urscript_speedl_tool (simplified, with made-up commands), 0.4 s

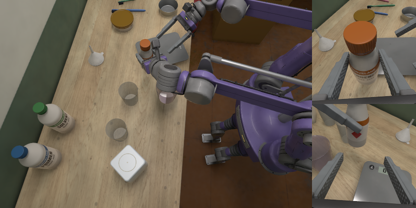R 36 666 544, -73 53 -44, -51 1 86, 80. L -44 646 476, -34 53 77, 92 0 40, 56. Camera 846, 0 93 37, 100 0 0

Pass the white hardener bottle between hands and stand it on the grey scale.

right: speedl(in_tool([-0.001, 0.000, 0.015, -0.01, -0.03, -0.01]), a=5)
right: rq_move(0)
left: speedl(in_tool([-0.003, 0.064, 0.071, -0.08, 0.00, 0.06]), a=5)
left: rq_move(86)
